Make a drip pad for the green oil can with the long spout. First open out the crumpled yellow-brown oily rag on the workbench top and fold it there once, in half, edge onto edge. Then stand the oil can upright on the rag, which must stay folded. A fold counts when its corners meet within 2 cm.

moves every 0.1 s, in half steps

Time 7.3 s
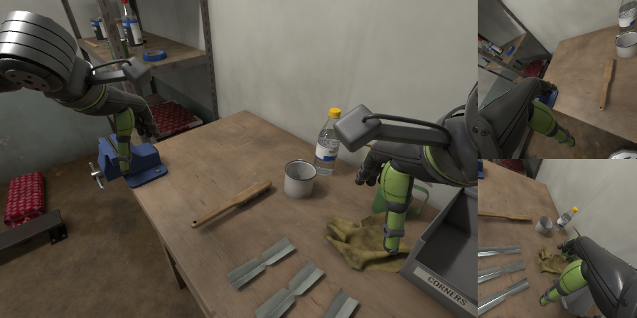C537 R546572306500600499511501599096t515488623i521606624m504606625r487607622l472604602e549549211 L454568344500600500487500401096t515512623i521394624m504394625r487393622l472396602e374532327

R498498499 L498498499
Lm500502500
Li498500500m500519499r500511501l500502501
Li496500500m500544485r500542494l502524507
Li495500500m501556462r502564467l506554496
Li496500500m502543456r503553447l507562468
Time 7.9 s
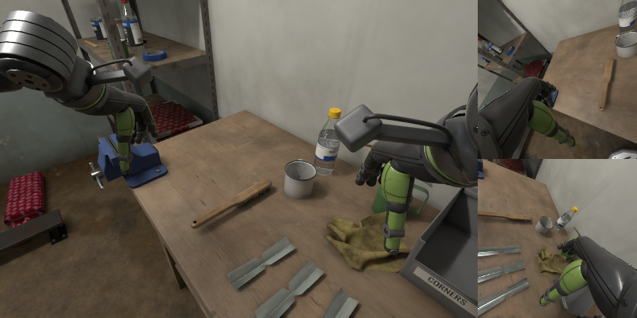C537 R547572306500600499511501599096t515488623i521606624m504606625r487607622l472604602e549549211 L454568344500600500488500401077t515512623i517395624m505446601r488448605l476435607e374532327

Lm502520467r502526452l504540454
Lm501505486l502514464
Lm501502493r500500493
Lm500500495r500500498l501500497
Rm500498500 Lr500499499l501500498
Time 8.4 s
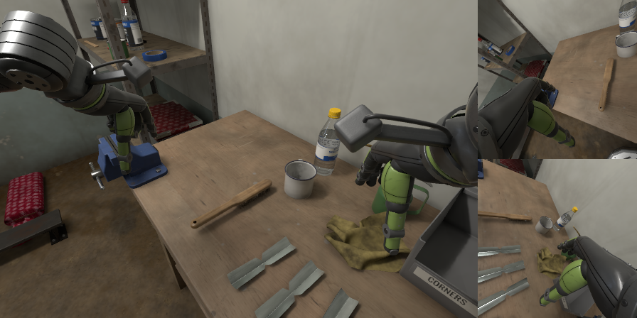C537 R547572306500600499511501599096t515488623i521606624m504606625r487607622l472604602e549549211 L454568344500600500488500401072t515512623i515395624m506457575r490460567l479462563e374532327

Ri498500500m500481499r500489501l500498501 Ll501500498
Ri496500500m500456485r500458494l502476507
Ri495500500m502444462r502436467l506446496 Ll500500498
Ri496500500m502457456r503447447l507438468
Rm502480467r502475452l504460454
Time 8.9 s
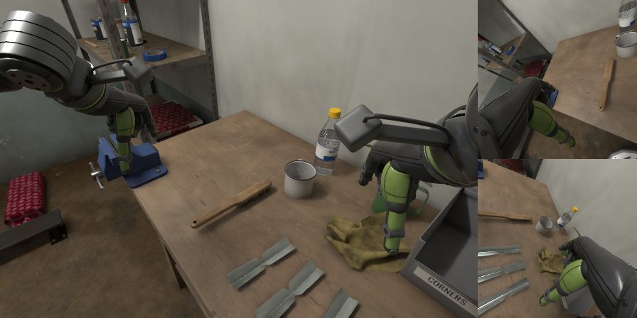C537 R547572306499600499511501599072t515488623i516605624m506546586r490540582l478542588e549549211 L454568344500600500488500401072t515512623i515395624m506456574r490460566l479462561e374532327

Rl502486464 Ll500499499
Rm500498493r500500493
Rt500501501i500498501m500500495r500500497l501501493 Lt500499501i500502501
R499504506500494500500t500512501i500483501 L495500501499500497500t500488501i500517501
R503516518500486500500i500484501 L491504507499500495500i500516501
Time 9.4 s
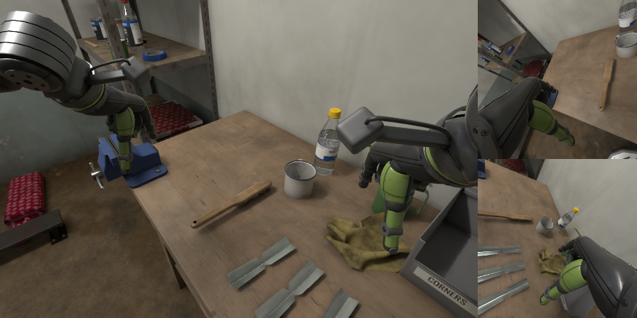C537 R547573307499600499508501600062t515492624i515595626m506543574r490540566l479539560e549549212 L453569345501600500488500401062t515508624i515405626m506456574r490460566l478461560e374533327

R510528534500478500500t500514501i500487500 L487508513499500490500t500486501i500513500
R515538546501470498500i500489500 L485510517498500487500i500511500
R515546553499466497500t500505498i500487500 L482512519499500486500t500494498i500513500
R517548554498464499500t500509499i500487500 L483512518499500486500t500491499i500513500
R516548551500464500500t500511500i500488500 L483512518497500485500t500489500i500511500
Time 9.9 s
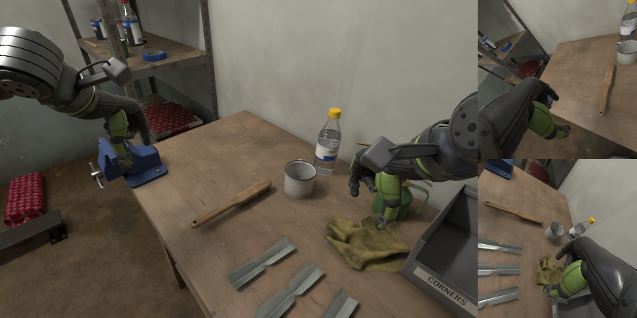C537 R551584320500600499479501598037t515508624i515576625m506544574r490540566l479539559e556558225 L450572349513599499488501401036t515492624i515424625m506456574r490460566l478461560e365538330

R514546550501464498500t500512500i500490500 L483512518497500485500t500488500i500504500
R514544548501464498500t500511500i500495500 L482512519497500485500t500489500i500503500
R515544546500466500500t500510500i500496500 L482510519499500486500t500501500i500502500
R516548547500468500500t500509500i499498500 L482512519497500485500t500491499i501515497m500500499r500500498l501500498
R517556550501468498500t501508498i501487497m500500499r500500499l500500499 L480514523497500482500t500497500i500501500m500500501r500500499l501500500
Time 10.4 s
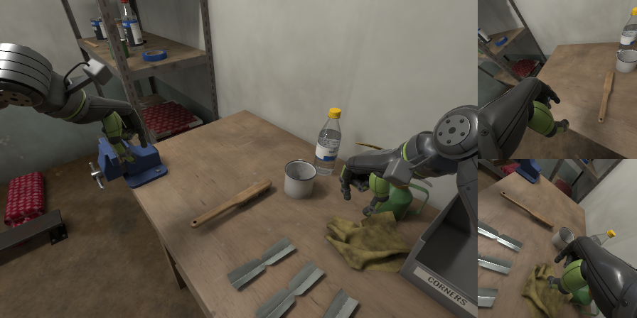C537 R556598334500600499449501586017t515524624i515568626m506543574r490540566l479539559e560573243 L447576355527596497488500401020t515480624i516435624m506457574r490460566l479461559e355545331

R518564552501470498500t500503500i500499500m500500501r500500501l500499500 L477520528497500477500i499498500
R517572554499470497500t500509498i501490497m500500499r500500499 L472522532496500475500t500499500m500500501r500500501l500500501
R516572551499474497500t501520494i502483493m500500497r500501498l501500498 L472522532496500475500
R514566543501476498500t500502500i500499500m500501500r500501500l501500500 L474520529497500477500
R511552532501480498500t500493502i499511503m500500502r500500501 L481516521499500483500
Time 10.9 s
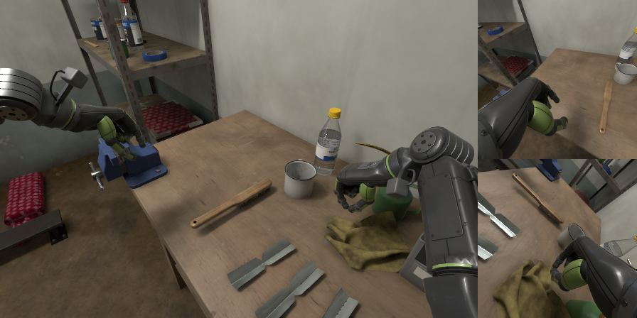C537 R560617347501600499429501571000t516536621i517555622m506544572r490541565l479539558e556586264 L441581364547588494488500401020t515478624i515429625m506457575r490460566l479461560e342558330

R509538524500486500500t499488504m500500502 L485510514499500486500
R505522515500492500500m500500501l500500501 L489506510499500490500
hold
R499498497
R498496496501500498500
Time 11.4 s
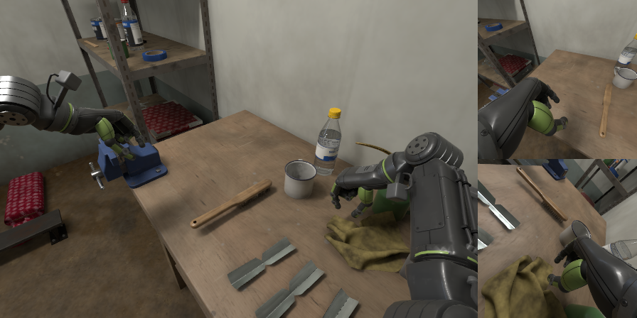C537 R562621350501600499426501567014t515526625i516567625m506544574r490540566l479539560e554588270 L440583366552585494488500401020t515478624i515429625m506457575r490460566l479461560e338562329

hold
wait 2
L497498498
R497494498 L496496495e497494498
Le497494498
hold
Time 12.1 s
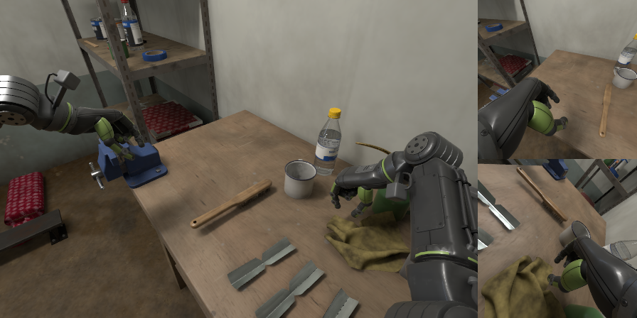C537 R562621350501600499426501567014t515526625i516567625m506544574r490540566l479539560e554588270 L439582365552585494488500401020t515478624i515429625m506457575r490460566l479461560e337561329

hold
R498500499t500502500i499500500
R497514498500502500500t500505499i500498499
R496532500500504500500t501511498i501492498m500500498r500500498l500500498 L498498499
R496542500500506500500t500504499i500497499m500500499r501500500l500500499
R496542500t501508498i501492499m500500498r500500498l500501498
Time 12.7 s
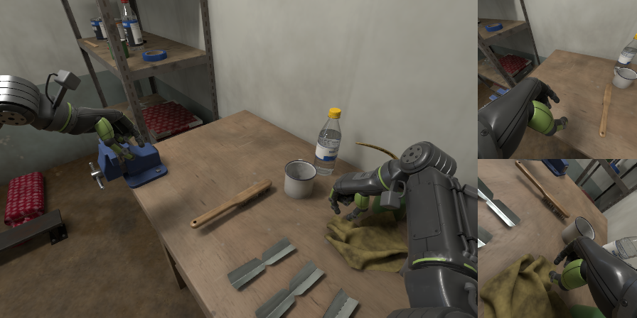C537 R561627351501600499427501569004t516534623i516562624m506544573r490540565l479539559e554590269 L439582366552585494488500401020t515478624i515429625m506457575r490460566l479461560e338561329

R498534499t499494501i499503501m500500501r500500501l500500501
R498522499
R497512498
R497504498
hold
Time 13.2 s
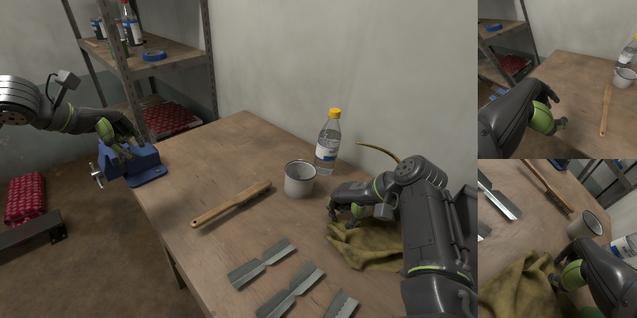C537 R561633351501600499428501569011t515529624i515565625m506544574r490540566l478539559e554593268 L439582366552585494488500401020t515478624i515429625m506457575r490460566l479461560e338561329

hold
R498500499
R498502499
R497504498
R497506498i500501501
Rt501500500
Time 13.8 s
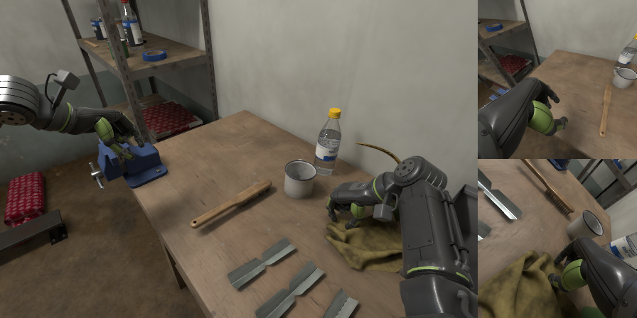C537 R561634351501600499428501569011t514528624i515564625m506544574r490540566l478539560e554593268 L439582365552585494488500401020t515478624i515429625m506457575r490460566l479461560e338561329

hold
R499508497i499502501
Ri499503501
hold
Ri499504500
R499506497500500500500t500501500
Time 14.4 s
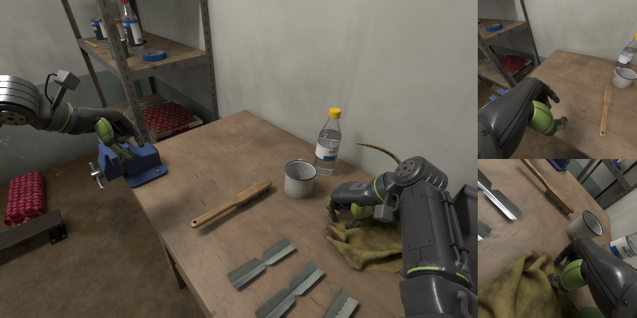C537 R561633351500600500428500569011t515528624i515564625m506544574r490540566l478539560e553593268 L439582365552585494488500401020t515478624i515429625m506457575r490460566l479461560e338561329

Ri499504501
R498506499500500500500i499504501
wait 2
Rt500500501
R497506498499500502500
R497506498501500503500
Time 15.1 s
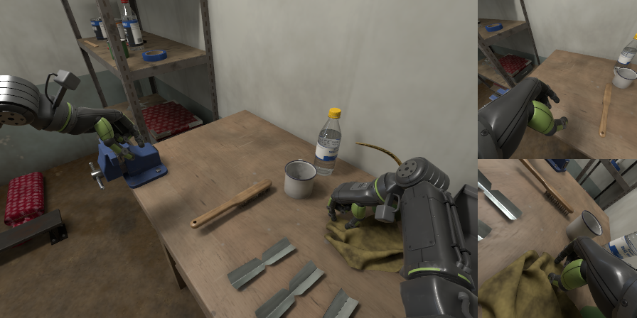C537 R561633351499600500428499569011t515529625i515567626m506544574r490540566l478539560e554593268 L439582366552585494488500401020t515478624i515429625m506457575r490460566l479461560e338561329

Rt500499500
Ri500501500
Ri500498500
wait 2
Rt500505500i501492500
hold
R499506497i501492499
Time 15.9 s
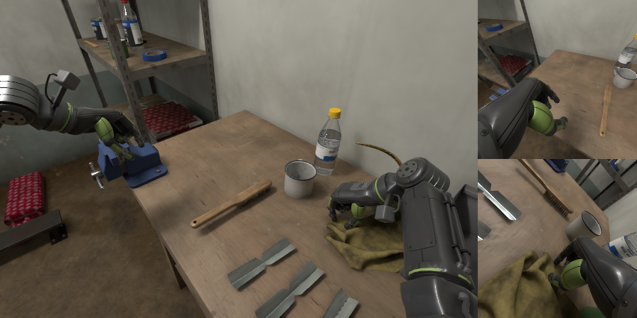C537 R561633351499600501428499569008t515530625i515563627m506544574r490540566l478539560e554593268 L439582366552585494488500401020t515478624i515429625m506457575r490460566l479461560e338561329

R499506497t500505500i501491499
Rt500505500i501491499
hold
Rt500505500i501494500
Rt500506499i501495499
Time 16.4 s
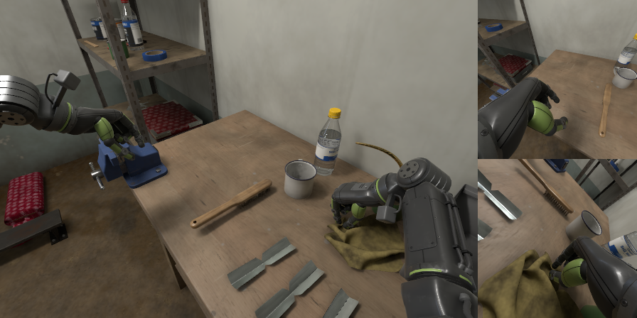C537 R561633350499600501428499569000t515535625i516553625m506544574r490540566l478539560e554593268 L440582365552585494487500401020t515478624i515429625m506457575r490460566l479461560e338561329

Rt500506499
R496504500t500502499i500496499
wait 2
R497506498t501507498i501496498
Rt501515496i502489496m500500497r500500498l501501498
Rt502522492i503482492r500500497
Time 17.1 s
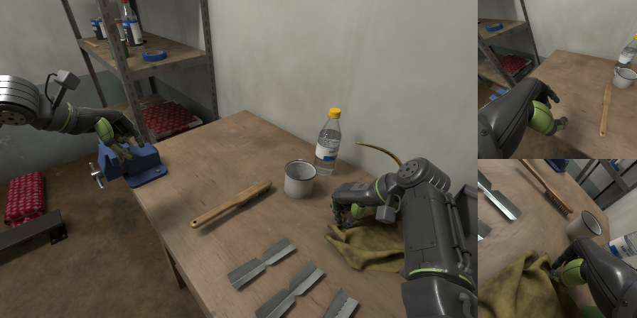C537 R561633351499600501428499569000t515537625i517550625m506544573r490540565l479539559e554593268 L439582365552585494488500401020t515478624i515429625m506457575r490460566l479461560e338561329

Rt502523491i503481491m500500497l501501497
Ri503481491m500500497r500500497
R496504500m500500497r500500497l500500498
Rm500500497l500500498
Rm500500497r500500497l500500498
Rm500500497l500501498
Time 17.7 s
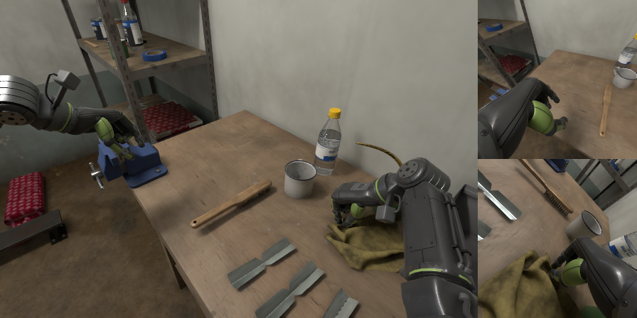C537 R561633351499600501428499569000t515538624i518550625m506544567r490540560l479540554e554593268 L439582366552585494488500401020t515478624i515429625m506457575r490460566l479461560e338561329

R496492500m500500497r500501497l500501498
R491472499m500500497l500501498 L496500500499500497500
R486442501503500499500r500501498l500501498 L494502503500500496500
R484414500m500501498l500501498 L492502502500500493500
R482400499501498498500r499501499 L492502502500500493500
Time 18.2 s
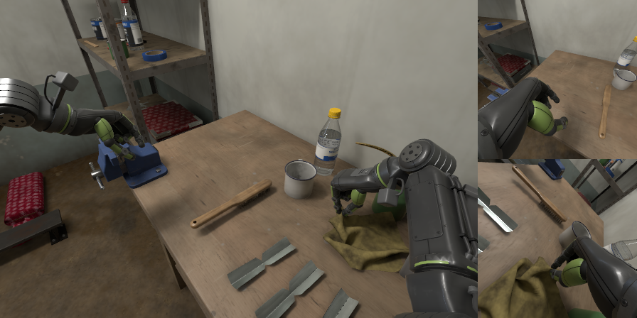C537 R559620351499600502428499569000t515538624i518550625m506545563r490541557l478542551e554590268 L439583366555583493488500401020t515478624i515429625m506457575r490460566l479461560e336563328

R479398499 L494502503500500493500
R478402501r499501499 L492502505500500493500
R480402502501498498500r500502499 L492504505500500493500
R478404501 L492504505500500493500
R473404503 L494502503498500492500
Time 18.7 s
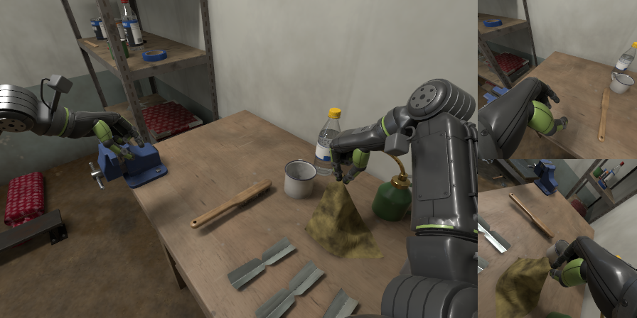C537 R554594352501600502427499568000t515538624i518550625m506545563r490543556l478542551e554582274 L438584368560580493488500401020t515478624i515429625m506457575r490460566l479461560e333566327

R466406503503498499500 L492502505498498492500
R459410503e491462527 L492504505498498492500
R449416504 L491506507499500490500
R438422507501498498500 L491506507499500490500
R426432512e485472533 L490506508499500490500
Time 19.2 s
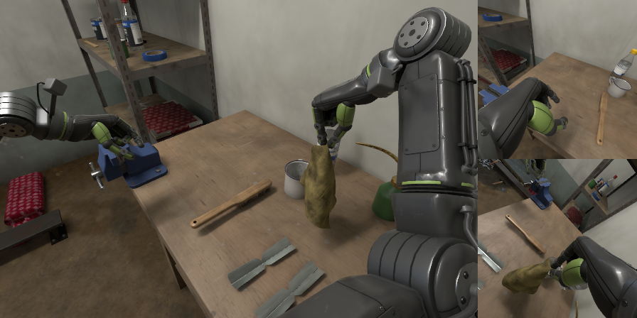C537 R541572354502600504426499567000t515538624i518550625m506545563r490543556l478542551e551573282 L437586370566574492488500401020t515478624i515429625m506457575r490460566l479461560e331570326

R418442512502498497500e485470526 L490506508499500490500
R412452515504498498500e484476528 L490506508500500488500
R409464516503496499500e479486532 L491506507500500488500
R409470520503496499500 L492502505499500490500
R406478526 L492504505498500492500
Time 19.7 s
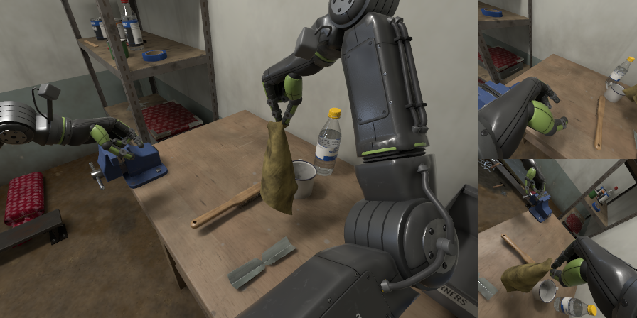C537 R518562359504600506424499565000t515538624i518550625m506545563r490543556l478542551e545567290 L435587372573568491488500401020t515478624i515429625m506457575r490460566l479461560e328574324

R406484530501498498500 L494504506500500493500
R407492531502498497500 L494504506500500493500
R407498531504498498500 L494502503500500493500
R408502534503498499500 L495502501499500495500
R415504533503498499500 L497502501500500496500
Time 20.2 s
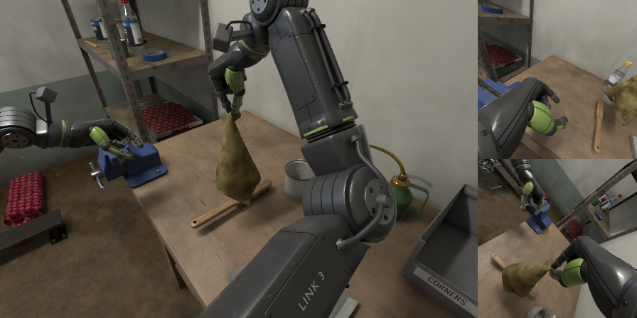C537 R493561368506600508423500563000t515538624i518550625m506545563r490543556l478542551e535565302 L434589374577563490488500401020t515478624i515429625m506457575r490460566l479461560e326576322

R427504529503498499500 L496500502500498496500
R441504521501498498500 L497500501
R455502517 L498500499499500497500
R471500510
R487500502503500499500
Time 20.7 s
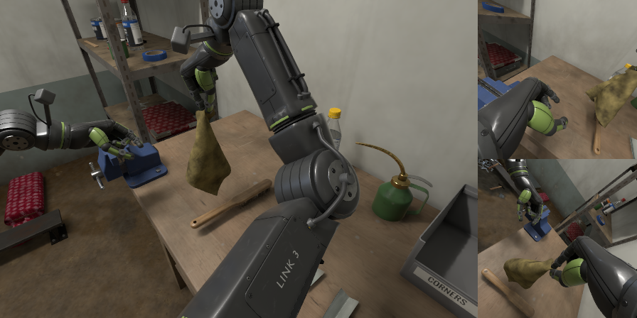C537 R480562373507599508422500563000t515538624i518550625m506545563r490543556l478542551e527564309 L433589375578561491488500401020t515478624i515429625m506457575r490460566l479461560e325578322

hold
R502498497
hold
hold
hold
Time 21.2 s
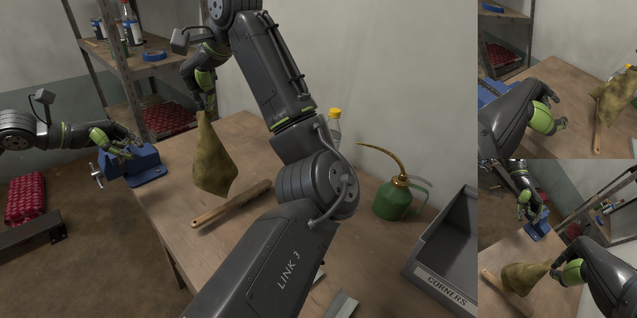C537 R480563373507599509422500563000t515538624i518550625m506545563r490543556l478542551e527564309 L433589375578561491488500401020t515478624i515429625m506457575r490460566l479461560e325578322

hold
hold
hold
hold
hold
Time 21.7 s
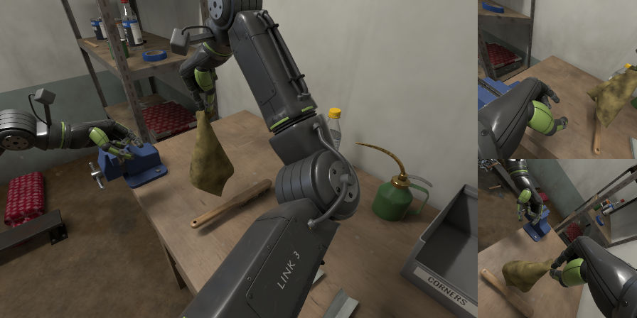C537 R480563373507599509422500563000t515538624i518550625m506545563r490543556l478542551e527564309 L433589375578561491488500401020t515478624i515429625m506457575r490460566l479461560e325578322

hold
hold
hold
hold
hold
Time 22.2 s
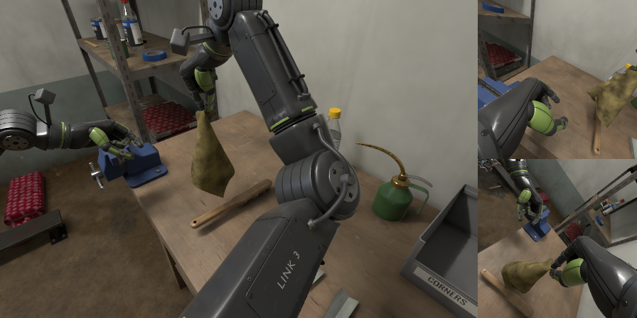C537 R480563373507599509422500563000t515538624i518550625m506545563r490543556l478542551e527564309 L433589375578561491488500401020t515478624i515429625m506457575r490460566l479461560e325578322

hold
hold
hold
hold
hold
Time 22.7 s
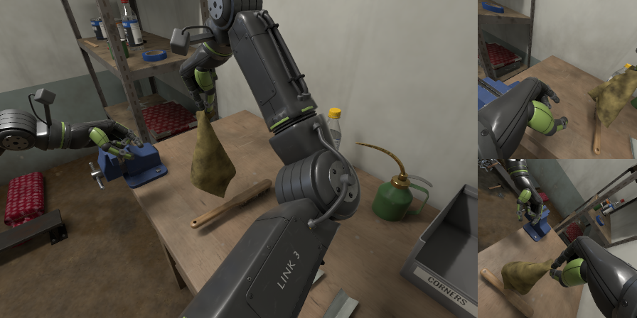C537 R480563373507599509422500563000t515538624i518550625m506545563r490543556l478542551e527564309 L433589375578561491488500401020t515478624i515429625m506457575r490460566l479461560e325578322

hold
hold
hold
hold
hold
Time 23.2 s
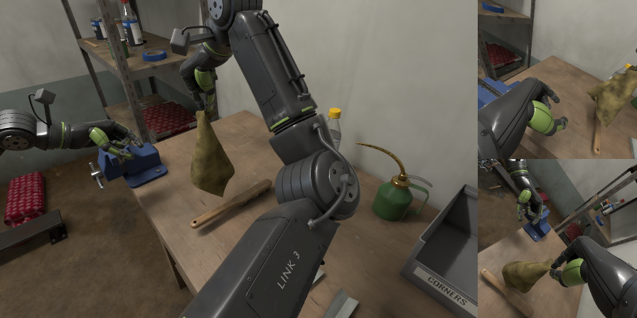C537 R480563373507599509422500563000t515538624i518550625m506545563r490543556l478542551e527564309 L433589375578561491488500401020t515478624i515429625m506457575r490460566l479461560e325578322

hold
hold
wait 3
L518500506498506499500
L536502514494514499500
R501500498 L552504522489522498500
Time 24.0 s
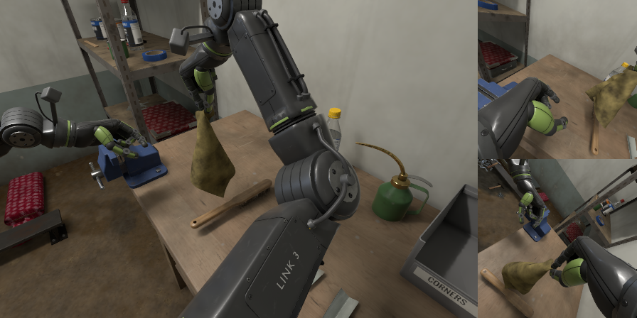C537 R480562373507599509422500563000t515538624i518550625m506545563r490543556l478542551e527564309 L437590376578561486483498401020t515478624i515429625m506457575r490460566l479461560e329578324

L563504530488526497500e568498538
Re501496498 L569506532488528497500e586506539
L569506532489528498500
L571504530488528497500
L568506531488528497500
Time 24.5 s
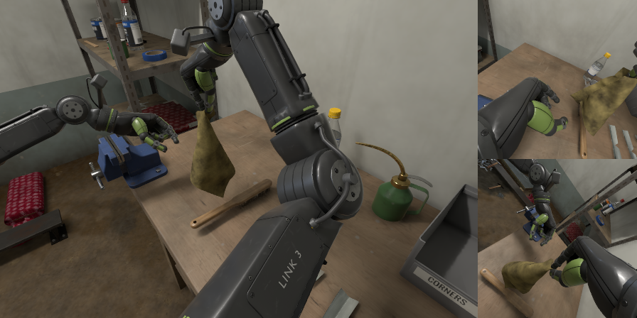C537 R480563373507599509422500563000t515538624i518550625m506545563r490543556l478542551e527564309 L455592384572556459459487410020t515478624i515429625m506457575r490460566l479461560e352580334

L560504528490524497500
L550504522492520498500
L538502518494514499500
L527502514497510498500
L513500505498506499500
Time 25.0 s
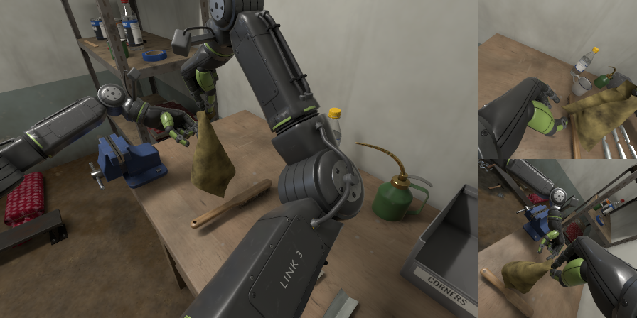C537 R481563373507599509422500563000t515538624i518550625m506545563r490543556l478542551e527564309 L468593390564551442443481420020t515478624i515429625m506457575r490460566l479461560e378578337

hold
hold
hold
hold
hold
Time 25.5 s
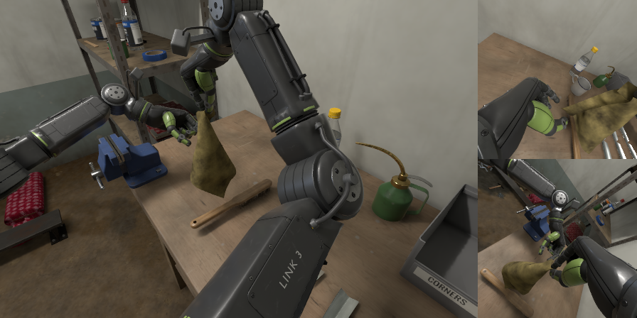C537 R480563373507599509422500563000t515538624i518550625m506545563r490543556l478542551e527564309 L468593390564550442442481421020t515478624i515429625m506457575r490460566l479461560e380578337

hold
L495498497
hold
hold
hold
R499496497500492500500 L497500494502500497500t500497500i500503500
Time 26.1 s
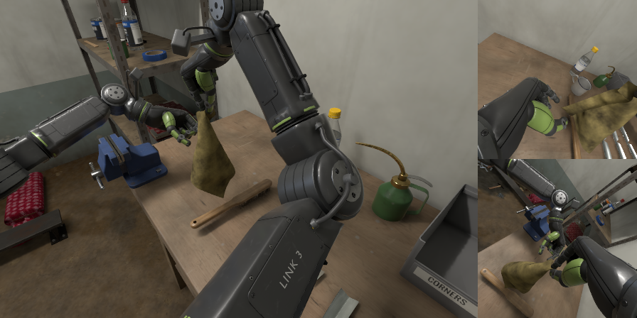C537 R481563373507599509422500563000t515538624i518550625m506545563r490543556l478542551e527564309 L468593390564550442442481421020t515478624i515429625m506457575r490460566l479461560e380578337

R499496497500484500500 L495502492503500495500t500490498i501509498m500500498r500500499l500500499
R497498498500476500500 L493504491504502493500t500498500i500503500m500500499r501500500l501500500
R497498498500470500500 L492504490507502492500t501488497i502512497m500500499r500500499l500500499
R497498498500466500500 L493506489508502491500t500504501i500497501m500500501r500500501l501500500
R498498496500466500500 L492506490508502491500t501490498i501510498m500500499r500500499l500500499
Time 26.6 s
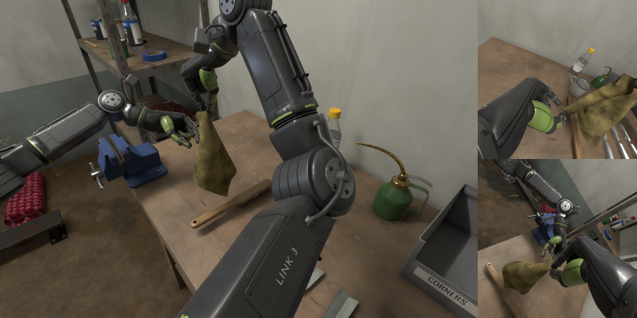C537 R481563373504599510410500543000t514538624i518550625m506545563r490543556l478542551e525564310 L467595389566549443440489421006t516468622i517438623m506457573r490460566l479461559e375583336

R498498496500468500500 L493504489506502490500t499506502i498493502m500500501r500500501l500500501
R498498496500468500500 L493504489506500490500
R498498496500470500500 L494504490507500492500
R499498497500476500500 L493504491506502494500
R498498499501482498500 L494502494504502493500i500499500
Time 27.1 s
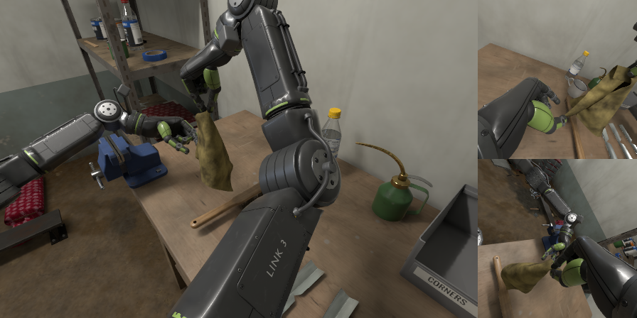C537 R481563373501599511401499517000t514538624i518550625m506545563r490543556l478542551e521562313 L466596387569548446439498421014t515474624i515432625m506457574r490460567l478461560e371588336

R498496496501486498500 L496502495t500501500
R498496496500492500500 L497500494501500498500
hold
hold
L498498499
